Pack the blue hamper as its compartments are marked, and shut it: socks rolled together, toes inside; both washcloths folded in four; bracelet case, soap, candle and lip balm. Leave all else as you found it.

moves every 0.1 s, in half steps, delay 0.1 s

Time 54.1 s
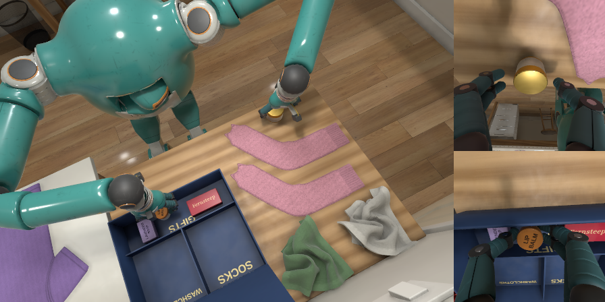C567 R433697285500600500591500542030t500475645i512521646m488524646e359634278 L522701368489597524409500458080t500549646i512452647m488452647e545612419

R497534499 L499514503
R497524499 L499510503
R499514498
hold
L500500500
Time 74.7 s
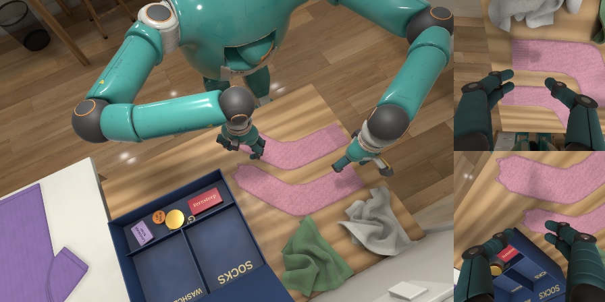C567 R494677321500600500595501470050t500466646i512533647m488533647e420622319 L567686313500600500409500457050t500534645i512467647m488467647e606634376

R522568464499524498500 L504550485
R516572471500522500500 L503548488
R511576480500514500500 L505550491
R506576489497506499500 L503548492
R501562497497502499500 L500540496
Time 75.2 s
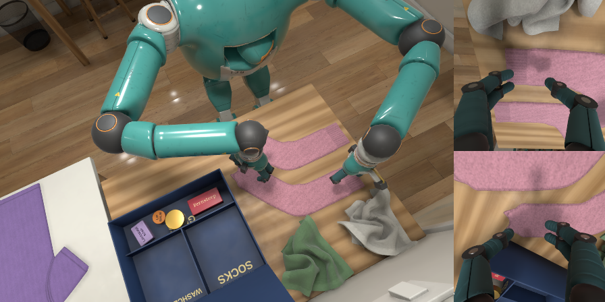C567 R499696313500600501587501451050t500466646i512533647m488533647e426632317 L569700309500600500410500457050t500534645i512467647m488467647e605640374

R500544500e502516499 L499528498
R500524500 L500514500
hold
L500500500
hold
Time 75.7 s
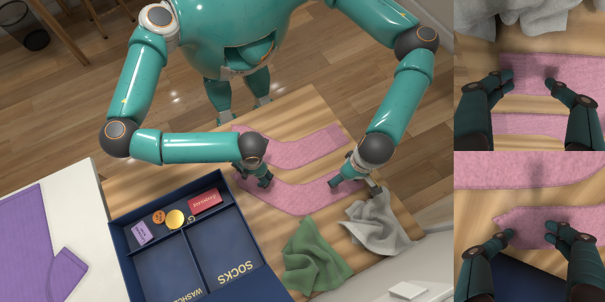C567 R500707312500600500587500450050t500466646i512533647m488533647e426637316 L569706308500600500410500457050t500534645i512467647m488467647e604644374

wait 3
R500502500 L500500500
L500502500
R500504500
L500504500
R500502500
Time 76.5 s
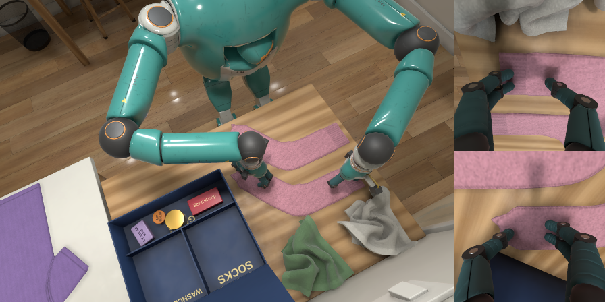C567 R500707312500600500587500450050t500466646i512533647m488533647e426637316 L569707308500600500410500457050t500534645i512467647m488467647e604644374

R500502500 L500502500
R500504500 L500502500
hold
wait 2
R502502499t500505500i500494500m500495500 Lt500496501i500505500m500505500
L497500499
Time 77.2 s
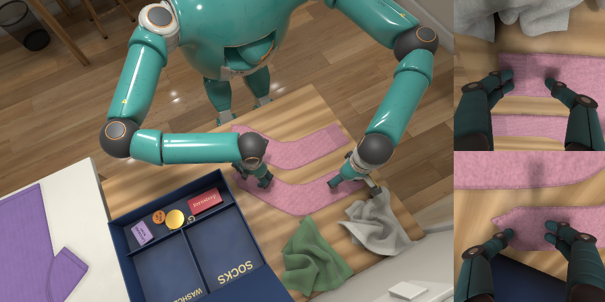C567 R500708312500600500587500450050t500466646i512533647m488533647e426638316 L569707308500600500410500457050t500534645i512467647m488467647e604644374

R504502498t500505500m500495500 L495500498t500496500i500505500m500505500
R504502498t500505500i500494500m500495500 Lt500495500i500505500m500505500
R504502498t500505500i500494500m500495500 L497500497t500495500i500505500m500505500
R503502497t500505500i500494500m500495500 L497500497t500495500i500505500m500505500
R503502497t500505500i500494500m500495500 L495500498t500495500i500505500m500505500
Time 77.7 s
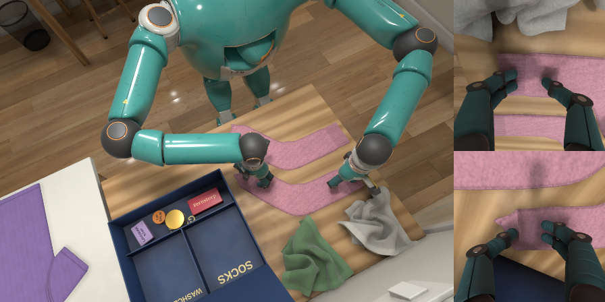C567 R501708312500600500587500450037t500473646i512526647m488526647e427638316 L568707308500600500410500457037t500528646i512474647m488474647e603644373

R504502498t500505500i500494500m500495500 Lt500495500i500505500m500505500
R504504498t500505500i500494500m500495500 L497500497t500495500i500505500m500505500
R503502497t500505500i500494500m500495500 L495500498t500495500i500505500m500505500
R503502497t500505500i500494500m500495500 L495500498t500495500i500505500m500505500
R504502498t500505500i500494500m500495500 Lt500495500i500505500m500505500
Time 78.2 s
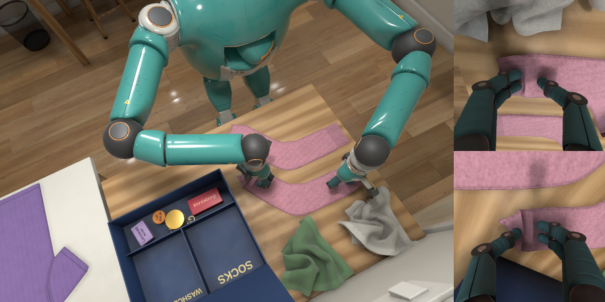C567 R502708311500600500587500450023t500479646i512519647m488520646e428638316 L567707307500600500410500457023t500521646i512481647m488481647e602644373

R504502498t500505500i500494500m500495500 L497500497t500495500i500505500m500505500
R504504498t500505500i500494500m500495500 L495500498t500495500i500505500m500505500
R504502498t500505500i500494500m500495500 L495500498t500495500i500505500m500505500
R503502497t500505500i500494500m500495500 Lt500495500i500505500m500505500
R503502497t500505500i500494500m500495500 L497500497t500495500i500506500m500505500
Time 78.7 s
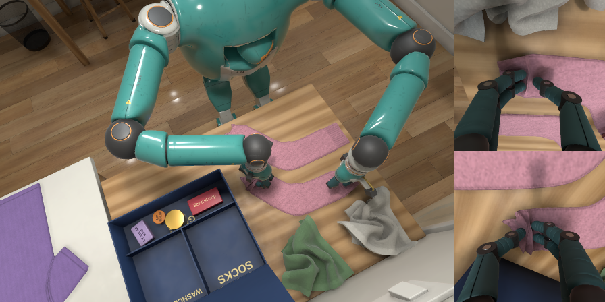C567 R503708311500600500587500450009t500486646i512511647m488513647e429638316 L565707307500600500410500457009t500513646i512488647m488488647e601644372

R503502497t500506500i500494500m500495500 L495500498t500495500i500506500m500505500
R504502498t500506500i500494500m500495500 L496502500t500495500i500506500m500506500
Rt500506499i500493499m500495500 Lt500495500i500506500m500506500
R500504500t500502499m500494500 L500504500t500495500i500506500m500506500
Ri500496498m500493499 L502504499i500503499m500504499
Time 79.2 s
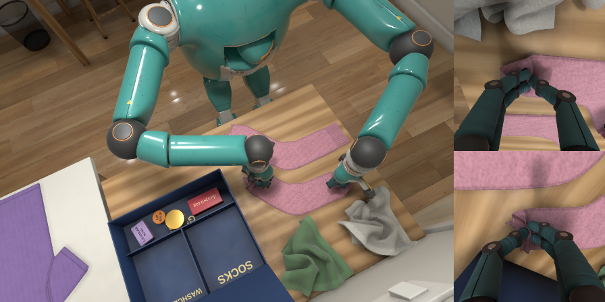C567 R504708310500600500587500450000t500491647i512506648m488508647e430638316 L565708307500600500410500457000t500507646i512494648m488494647e601644372

Rt500504498i500496498m500497498 L502504499t500489495i500509496m500509496
Rt500513495i500491496m500492496 Lt500481490i500516492m500515492
Rt500520491i500485493m500487493 Lt500476486i500520490m500519490
Rt500525487i500480490m500483491
Rm500483491
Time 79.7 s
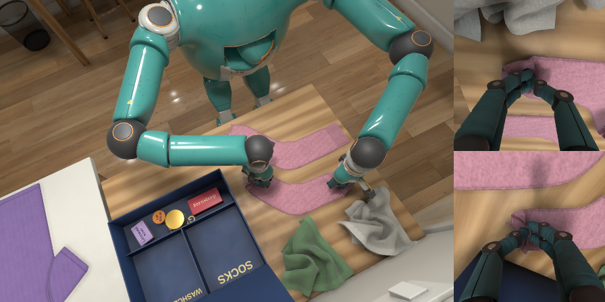C567 R504708310500600500587500450000t500491646i512505648m488505647e430638316 L565708306500600500410500457000t500504646i512497647m488497647e601645372

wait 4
R498494501 L498494501
R499484503 L498484501500502500500
R499472503 L499472503
R498464505 L498462505
R497462508 L497460508
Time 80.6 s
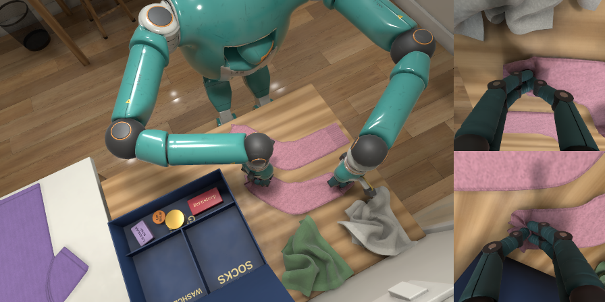C567 R503704310500600500587500450000t500492646i512505648m488504646e430637316 L565705307500600500409500458000t500504646i512497647m488497647e601643372

R497462508 L497462508
R498462510 L498462510
R498462510503502501500 L498462512502500499500
R498462512 L498462512
R499464513500500500500 L497464514
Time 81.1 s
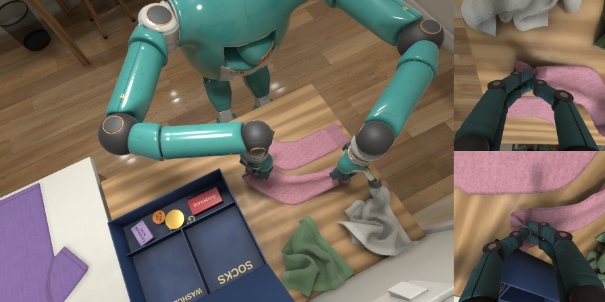C567 R503694313500600500586500450000t500492646i512505648m488504646e428632316 L564694309500600500409500458000t500504646i512497647m488497647e603638373

R498464516 L500464515
R500464515 L500464515
R499472513 L499472513
R499482509 L499482509
R500492504 L500490504
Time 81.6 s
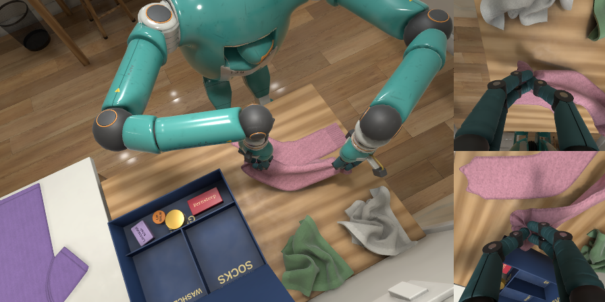C567 R502684317500600500586500450000t500492646i512505648m488504646e428627317 L564684313500600500409500458000t500504646i512497647m488497647e605633375

hold
R500500500
hold
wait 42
R501496506 L501496506
R502492514e503488501 L502492514
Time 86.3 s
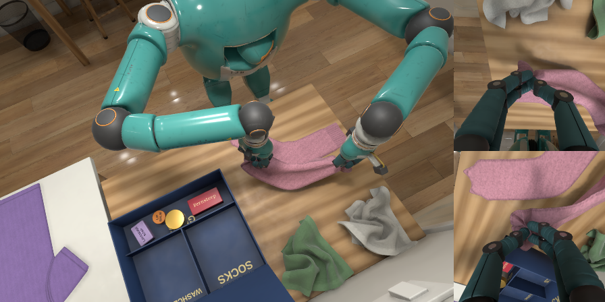C567 R502683317500600500586500450000t500492646i512505648m488504646e428627317 L564683314500600500409500458000t500504646i512497647m488497647e605632375

R503490523 L503488523
R502488530 L504488529
R502492534 L501492532
R502496536 L502496534
R500500535 L500500535
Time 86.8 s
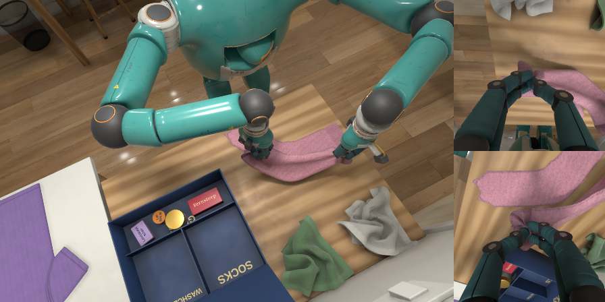C567 R503681324500600500586500450000t500492646i512505648m488504646e429624317 L564681320500600500409500458000t500504646i512497647m488497647e609631379

R500504535 L500502535
R499508533 L499506533
R496510532 L498512531
R495518524 L498520525
R495528518 L499526518
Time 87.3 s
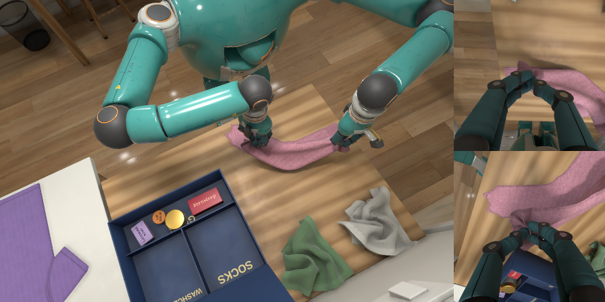C567 R503682333500600500586500450000t500492646i512505648m488504646e430625317 L564682330500600500409500458000t500504646i512497647m488497647e614632384

R492530517 L498530516
R490528517 L496528517
R490524522 L496526521
R489522524 L495524524
R489522524 L495522524
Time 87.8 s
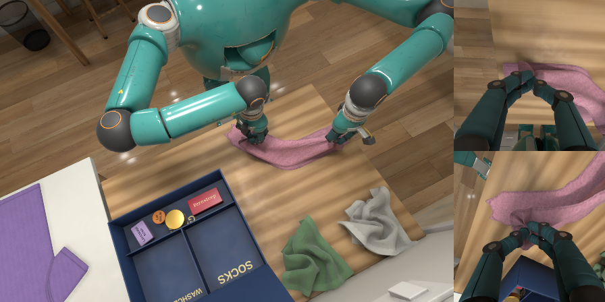C567 R501689339500600500586500450000t500492646i512505648m488504646e430629316 L563689335500600500409501458000t500504646i512497647m488497647e617635387

R490524522 L495524524
R490526522e497508499 L496526521
R491528519e497508499 L497530519
R493528514 L496532515
R496532511 L496532511
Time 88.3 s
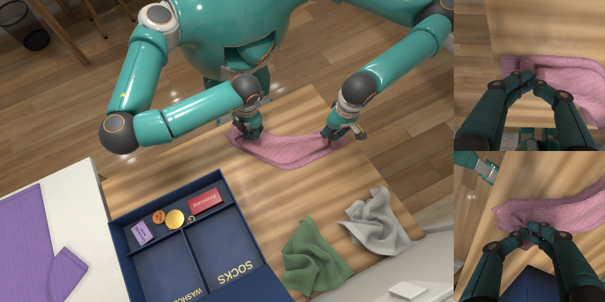C567 R498696345500600500586500450000t500492646i512505648m488504646e429631316 L562697341500600500409501458000t500504646i512497647m488497647e618638389

R499534507 L492532508
R503532503 L491530504
R504526500 L492526501
R504518500 L493518499
R504510500 L497510499
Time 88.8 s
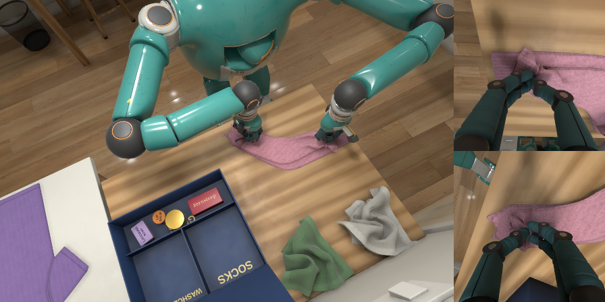C567 R498705346500600500586500450000t500492646i512505648m488504646e431637316 L560705343500600501409501458000t500504646i512497647m488497647e618643389

L500504500
L500500500498500501500
hold
hold
hold
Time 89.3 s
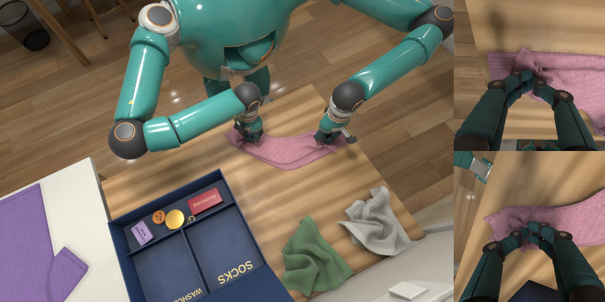C567 R498706346500600500586500450000t500492646i512505648m488504646e431638316 L559706343500600500409500458000t500504646i512497647m488497647e618644389

hold
R499502498t500519489i500485492m500488494 L502502499t500483490i500514492m500513493
R499504498t500501496i500502497m500505499 L504504498t500502497i500496498m500496498
R497506499t500481499i500521499m500523500 L504504498t500523500i500476500m500478500
R498506501t500473500i500524500m500524501 L502504499t500529500i500470500m500472500
R498502501t500472501i500529500m500527501 L503504501t500529501i500473500m500472500
R496500502t500485500i500517500m500515500 L504502500t500515500m500483500
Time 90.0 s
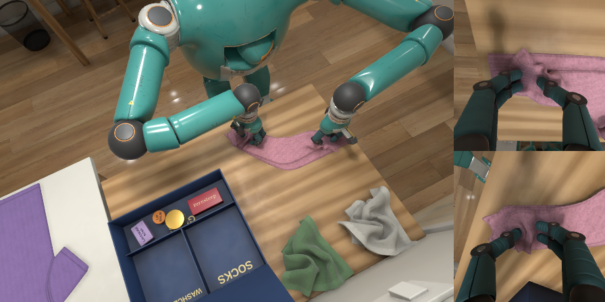C567 R498707346500600500586500450032t500474645i512522647m488523647e431639316 L560707343500600500409500458031t500525645i512476647m488477647e618644389

R494500502t500495500i500511500m500510500 L505500502t500509500m500492500
Ri500503500 Li500498500
R496500502t500501500m500501500 L503500503
R494500502i500499500 L505500502t500500501
R494500502m500499500 L505500502t500499500m500501500
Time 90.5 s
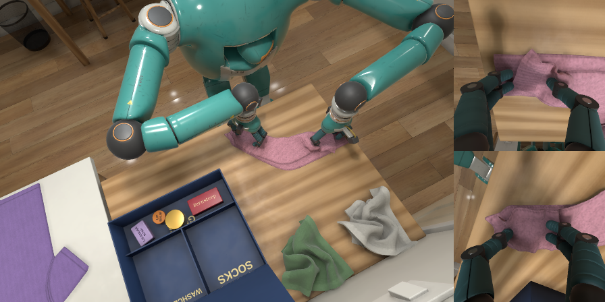C567 R497707347500600500586500450053t500465645i512535646m488535647e430638316 L561707343500600500409500458054t500537645i512466646m488466647e619644390

R495500504 L505500502t500494500i500504500m500504500
R495500504 L505500502t500490498i500507499m500508499
R496500502 L505500502t500490498i500508499
R496500502 L505500502t500494499m500506499
R494500502 L505500502e503490503
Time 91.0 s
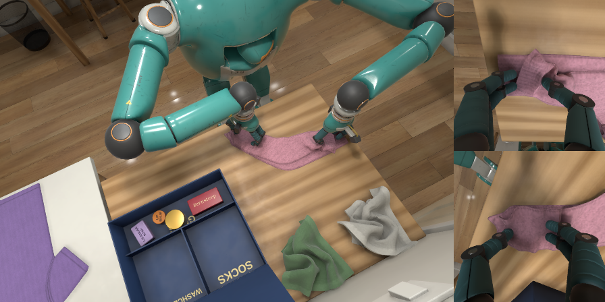C567 R496707347500600500586500450052t500465645i512534647m488534647e429638316 L563707344500600500409500458038t500528644i512473646m488473646e620644392

R494500502 Lm500502500
R496500502 L503498501t500500501i500501501
R497500503 L505500502t500501501
R495502504 L505500502m500500501
hold
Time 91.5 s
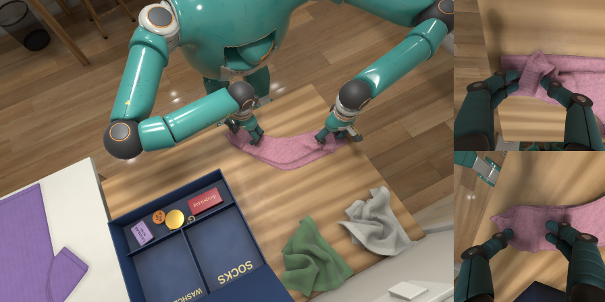C567 R495707348500600500586500450052t500465645i512534647m488534647e428638316 L564707344500600500409500458035t500527645i512475646m488475646e620642392

L501500502
hold
hold
R500476500 L500476500
R500452500 L500452500
R500442500 L500442500t500503500i500495500m500495500
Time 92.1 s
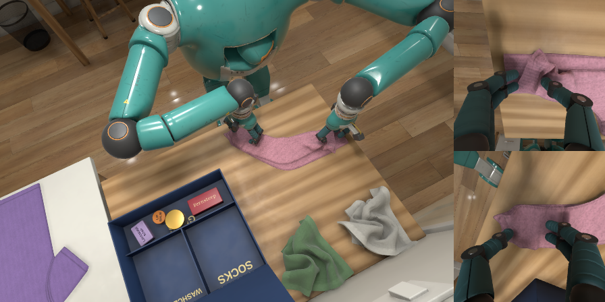C567 R494703348500600500586500450052t500465645i512534647m488534647e428637316 L564703344500600500409500458036t500528645i512475646m488475647e621641393

R500448500 L500448500t500508500i500491500m500491500
R500468500e501474502 L499468498t500507500
L499490498
hold
hold
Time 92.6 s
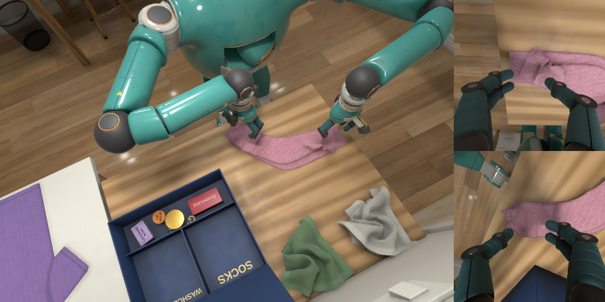C567 R494695348500600500586500450052t500465645i512534647m488534647e427630316 L564695344500600500409500458051t500534645i512466647m488466647e621637393

hold
R493484494500494500500 L499500498501500502500
R484464487500486500500 L496500495500500504500
R474446481500478500500 L492500492496500506500
R466434476500472500500 L491500489494500507500
R460434474500468500500 L491500489495500509500
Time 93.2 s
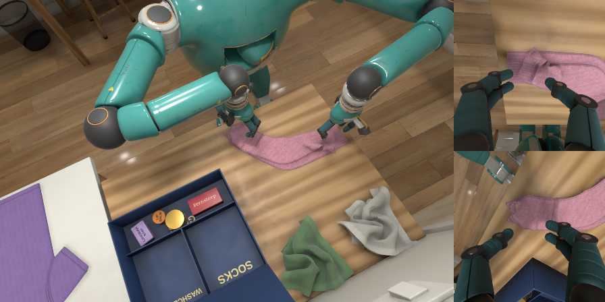C567 R491688346500600500591500458052t500465645i512534647m488534647e422626318 L563695343497600499409497458052t500535645i512466646m488466647e621637393

R458444473500466500500 L492502491497500508500
R453460472500468500500 L492502491497500508500
R450472474501468502500 L492502491495500509500
R448480475501468502500 L492502491496500511500
R447484473500468500500e439488540 L494502492498500510500
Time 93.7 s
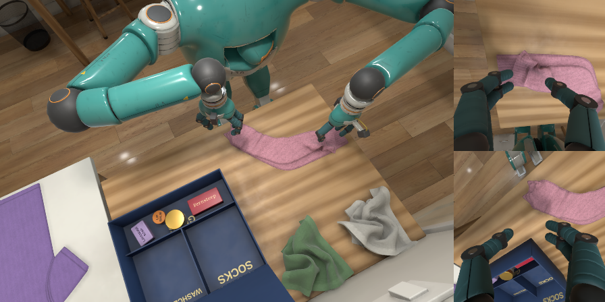C567 R478674339500600500599500488052t500465645i512534647m488534647e405619326 L561695340489599495410488459052t500535645i512466646m488466647e622638394

R443486470500466500500e441484545 L494502492497500508500
R442484471500466500500e442490547 L493502494495500509500
R442486471500468500500e446494547 L494504496495500509500
R439486470500468500500 L496502495495500509500
R437488470500468500500 L498502494495500509500
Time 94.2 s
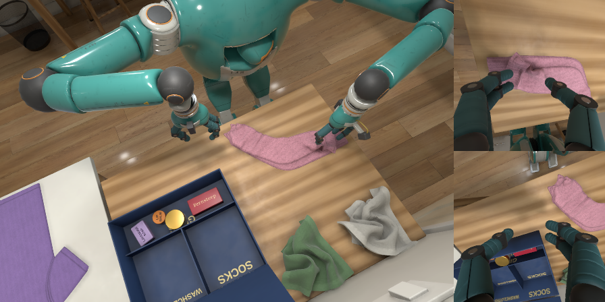C567 R463669331501600501598499519052t500465645i512534647m488534647e388616338 L559696338481598491411479459052t500535645i512466646m488466647e623640396

R435490471498468501500 L498504494497500508500
R433490470498466501500 L498504496497500508500
R431492467500466500500 L499504498495500509500
R429494467500468500500 L500504500495500509500
R426494469498468501500 L500506500497500508500
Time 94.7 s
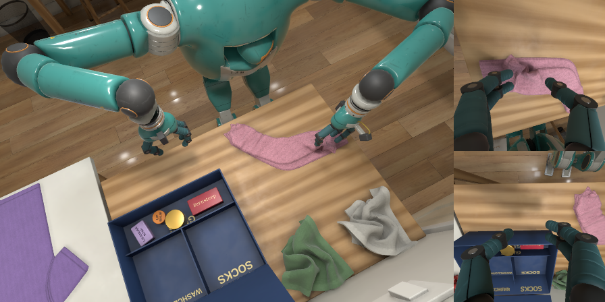C567 R444667323501600501587499549052t500465645i512534647m488534647e377614354 L558696337473596487413470460052t500535645i512466646m488466647e624642399

R423494468498466501500 L500514500498500505500
R423496468498466501500 L500522500499500503500
R421498469500468500500 L500526500
R423498468500470500500e487498532 L499524498
R437498475498476501500 L500520500
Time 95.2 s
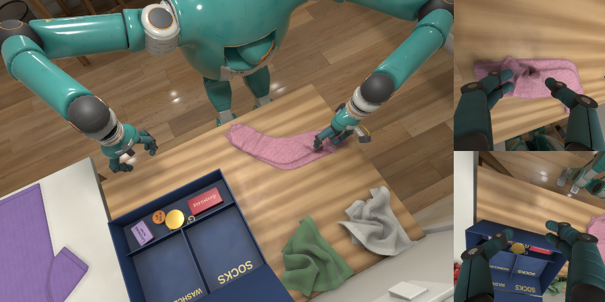C567 R423665314501600501568499573052t500465645i512534647m488534647e371610367 L558701337469594486415466461052t500535645i512466646m488466647e625644401

R455500482499482503500 L500514500
R476500491499490503500 L500508500
hold
R500500500500500500500
hold
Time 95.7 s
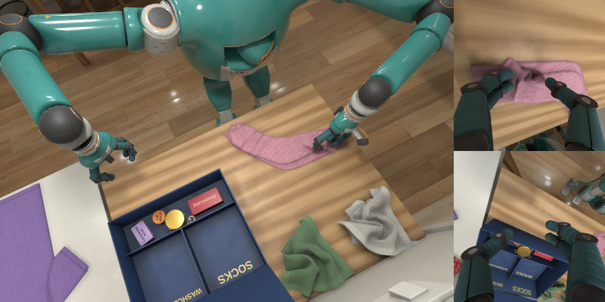C567 R412665310500600500558500582052t500465645i512534647m488534647e370610371 L558704337469594486415466461052t500535645i512466646m488466647e625646401

hold
L501502502
L503504503
L507502506
L511500510
L514500512
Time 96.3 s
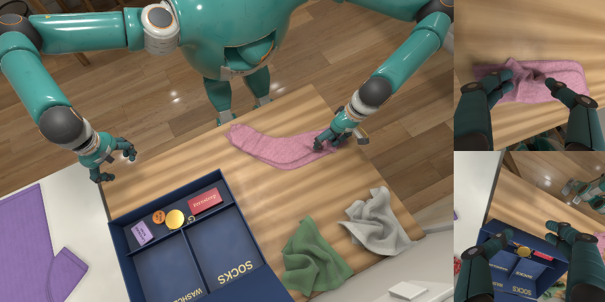C567 R412665310500600500558500582052t500465645i512534647m488534647e370610370 L559704338469594486414466461052t500535645i512466646m488466647e625646402

L514502512
L511500510
L513500510
L514500512
L514500512
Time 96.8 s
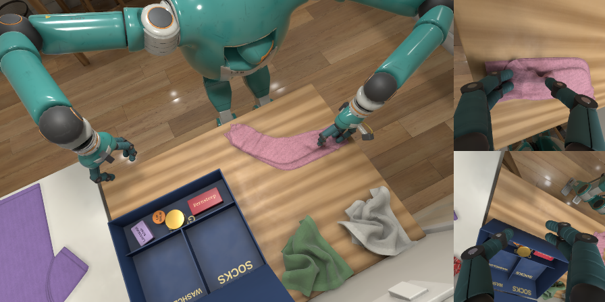C567 R412665310500600500558500582052t500465645i512534647m488534647e370610370 L562705341469594486415466461052t500535645i512466646m488466647e627645406

L513500510
L511500510
L510496509
L509492505
L503488503
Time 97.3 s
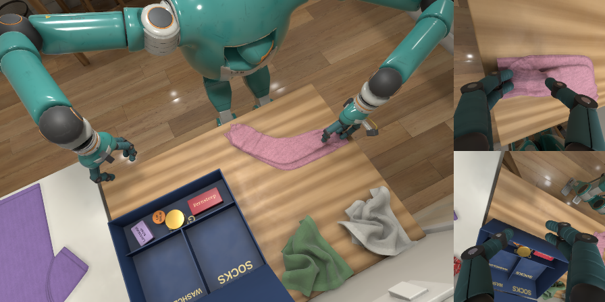C567 R412665310500600500558500582052t500465645i512534647m488534647e370610370 L565704344469594486415466461052t500535645i512466646m488466647e629643411

L501486502
L498484501
L496484500
L496484500
L496484500
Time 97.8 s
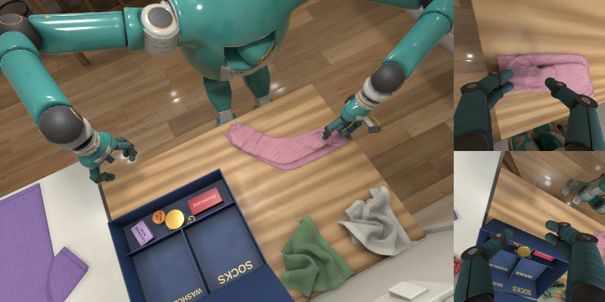C567 R412665310500600500558500582052t500465645i512534647m488534647e370610370 L565700344469594486415466461052t500535645i512466646m488466647e629641411

L496484500e498486494
L494484501
L494484501
L496484502
L496484500
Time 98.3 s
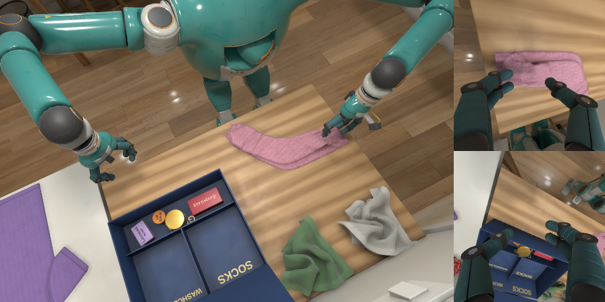C567 R412665310500600500558500582052t500465645i512534647m488534647e370610370 L564696344469594486415466461052t500535645i512466646m488466647e629639410

L496486500
L496488500
L496490500
hold
hold
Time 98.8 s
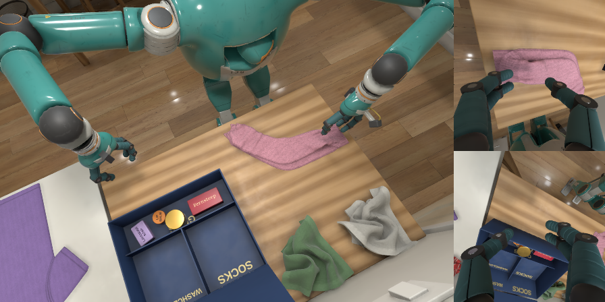C567 R412665310500600500558500582052t500465645i512534647m488534647e370610370 L563692344469594486415466461052t500535645i512466646m488466647e629638410

hold
L494498501502494499500t500492500i500508500m500508500
L486494502504486498500t500488500i500512500m500512500
L475492502507478495500i500512500m500512500
L469492505508472494500t500495499i500504499m500504499
L465490504508468494500t500498500i500502500m500502500
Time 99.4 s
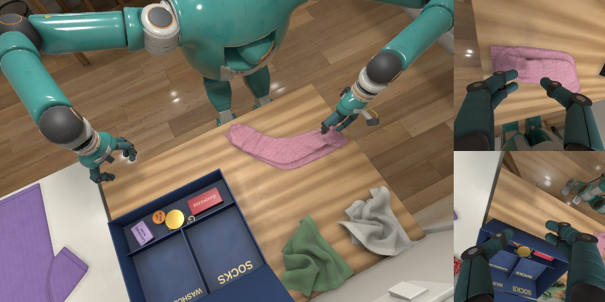C567 R412665310500600500558500582052t500465645i512534647m488534647e370610370 L560691344472595486418469451032t500525645i512475647m488475647e628637406

L465490504509468496500t500495499i500504499m500504499
L465492504509470496500t500488497i500510498m500510498
L464494502508468494500t500498500i500502500m500502500
L464494502508468494500t500492498i500506499m500506499
L463496505508470494500t500506502i500496501m500496501
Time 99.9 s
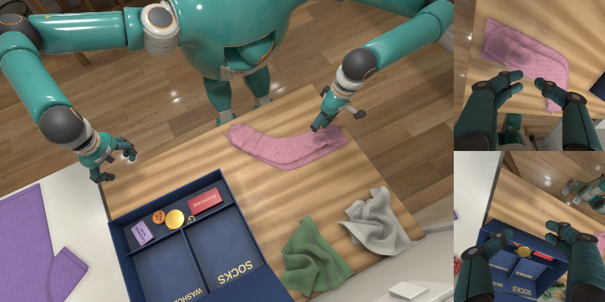C567 R412665310500600500558500582052t500465645i512534647m488534647e370610370 L550689346482597486435478427016t500516643i512483645m488483645e622637395

L463496505508470494500i500497501m500497501
L465496504509468496500e468490457
L464496502509468496500
L462498503508468494500
L463498505508470494500
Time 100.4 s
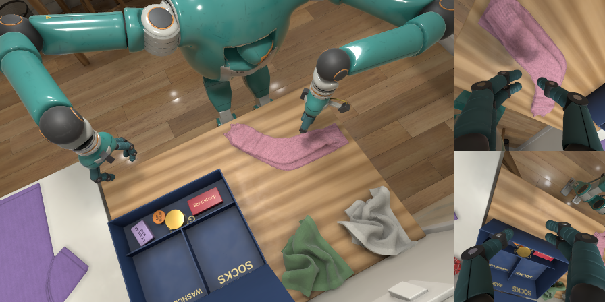C567 R412665310500600501558500582052t500465645i512534647m488534647e370610370 L540688347490599490459487410025t500521645i512480646m488480646e614635383

L463498505509470496500
L463498505509468496500
L462500503508468494500
L462500503508470494500
L462500503507470497500
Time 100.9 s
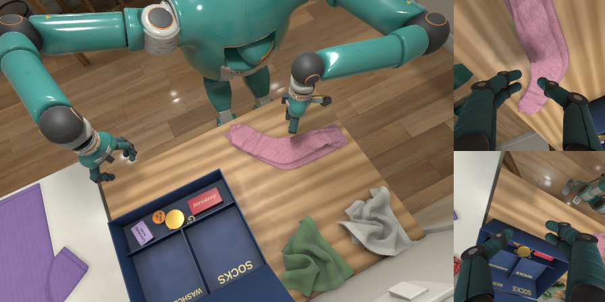C567 R412665310500600500558500582052t500465645i512534647m488534647e370610370 L530687348498600497487497401025t500522645i512480646m488480646e603634372

L461500506504468498500
L461502506502468499500
L459502505500468500500
L457504506500466500500
L457504506500466500500
